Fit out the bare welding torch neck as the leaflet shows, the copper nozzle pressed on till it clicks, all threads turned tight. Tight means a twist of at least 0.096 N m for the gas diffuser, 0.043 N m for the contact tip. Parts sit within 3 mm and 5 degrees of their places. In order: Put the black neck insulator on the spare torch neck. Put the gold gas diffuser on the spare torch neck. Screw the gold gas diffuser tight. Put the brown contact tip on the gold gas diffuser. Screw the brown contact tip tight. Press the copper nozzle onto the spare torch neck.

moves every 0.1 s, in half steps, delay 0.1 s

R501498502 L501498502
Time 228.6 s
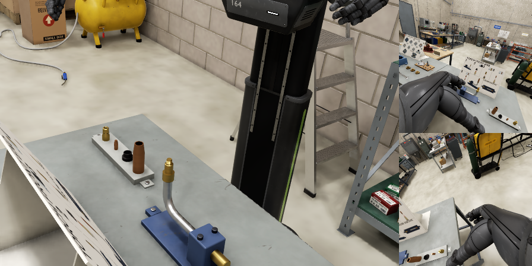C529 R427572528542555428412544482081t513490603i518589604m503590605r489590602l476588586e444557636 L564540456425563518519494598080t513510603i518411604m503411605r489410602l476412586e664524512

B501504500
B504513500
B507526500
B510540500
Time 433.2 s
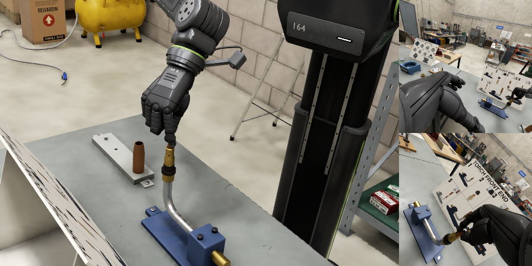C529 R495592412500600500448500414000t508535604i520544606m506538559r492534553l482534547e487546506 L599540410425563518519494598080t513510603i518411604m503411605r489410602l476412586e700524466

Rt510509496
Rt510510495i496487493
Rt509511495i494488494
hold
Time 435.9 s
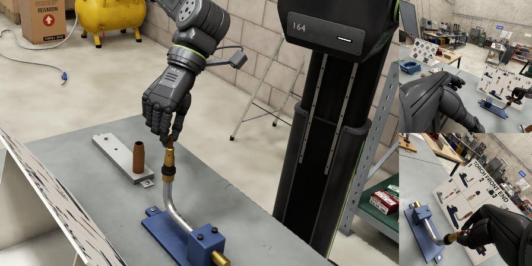C529 R496592412500600500448500414001t512529605i513550605m505537562r492534555l483533550e487546506 L599541410425563518519494598080t513510603i518411604m503411605r489410602l476412586e700524466

Rt500501499i500495500
Rt500503499i500498500
Rt501509497i501493497r500500499l500500499
Rt501516495i502488495m500500497r500500497l500500498
Rt502519493i503485493
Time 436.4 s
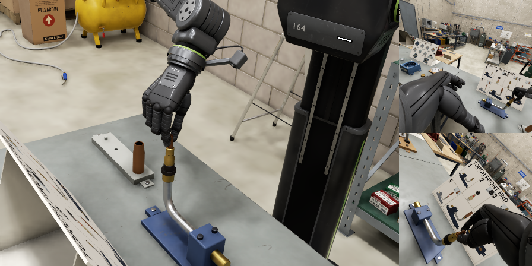C529 R496592412500600500448500414000t512530605i513548605m505537562r492534555l482533550e487546506 L599541410425563518519494598080t513510603i518411604m503411605r489410602l476412586e700524466

Rl500500498
Rm500500497r500500498l500500498
Rr500500498
Rm500500497r500500498l501500498
hold
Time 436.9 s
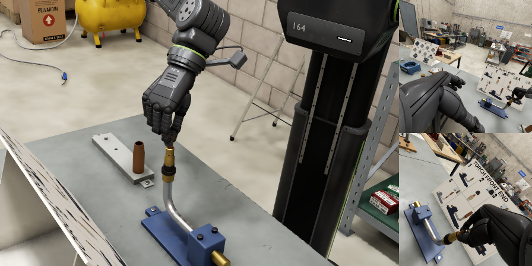C529 R496592412500600500448500414000t512531605i515547605m505537557r492534551l482533547e487546506 L599540410425563518519494598080t513510603i518411604m503411605r489410602l476412586e700524466

Rm500500498r500500498l500500498
hold
Rt503518493m500500498r500501498l500500498
hold
hold
Rm500501499r499501499l500501499
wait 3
Rt502510496i501490496m500500501r500500501l500500501
Rt500497500i501503500m500500502r500499502
Rt498495500i501505500l500499502
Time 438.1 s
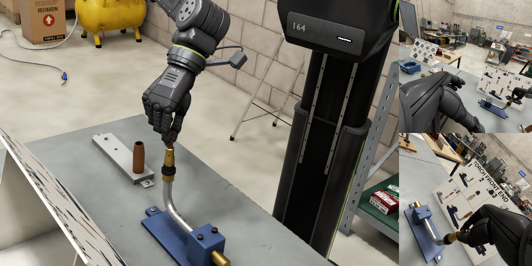C529 R496592412500600500448500414000t513531605i514548605m505538554r491535548l482534543e487546506 L599540410425563518519494598080t513510603i518411604m503411605r489410602l476412586e700524466

Rt496497500i504503500m500500502r500500502
Rt493501500i506500500m500500502r500500502l501499502
Rt492504500i507496500
Rt495506500i505495500m500500502
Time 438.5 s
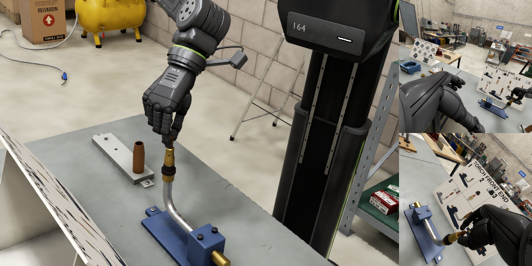C529 R496592412500600500448500414003t507528605i520550605m505538556r491534551l482533546e487546506 L600541410425563518519494598080t513510603i518411604m503411605r489410602l476412586e700524466

Rt502508500i500493499r500500501
Rt509512498i495488496l500500501
Rt514514496i494485494r500500501
Rt515509498i496490497m500500501
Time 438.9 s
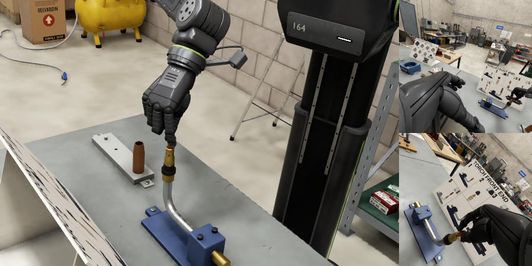C529 R496592412500600500448500414000t506534605i521544604m505538558r491534552l482533546e487546506 L599540410425563518519494598080t513510603i518411604m503411605r489410602l476412586e700524466

Ri495490496
Rt512510496i494489494
Rt513512495r500500501
Rt513515494i498487493
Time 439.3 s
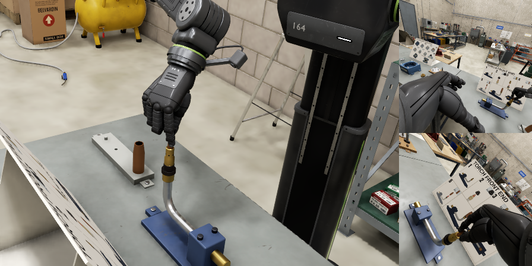C529 R496592412500600500448500414000t507533605i518544605m505538559r491534552l482533547e487546506 L600541410425563518519494598080t513510603i518411604m503411605r489410602l476412586e700524466

Rt513517493
Rt513518493i500487493
Rt513518493
Ri502486494
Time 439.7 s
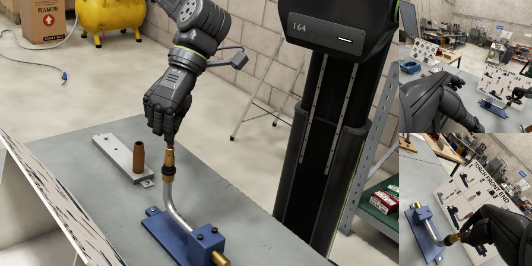C529 R496593412500600500449500414000t505533604i515544604m505538559r491534553l482533547e487546506 L600541409425563518519494598080t513510603i518411604m503411605r489410602l476412586e700524466

Rt510498501i499504501
Rt511495501i499507501
Rt509495500i499506500
Rt502497500i502504500
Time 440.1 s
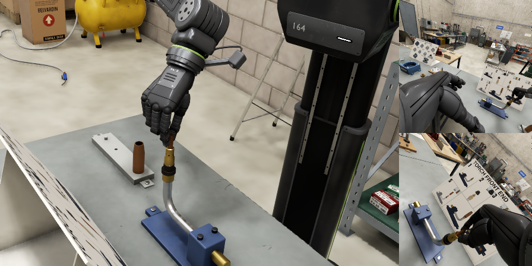C529 R495592412500600500448500414003t514529605i513550605m505538559r491534553l482533547e487546506 L599540410425563518519494598080t513510603i518411604m503411605r489410602l476412586e700524466

Rt494499500i506501500
Rt490503500i509497500
Rt490505500i508495500
Rt497507499i503494499
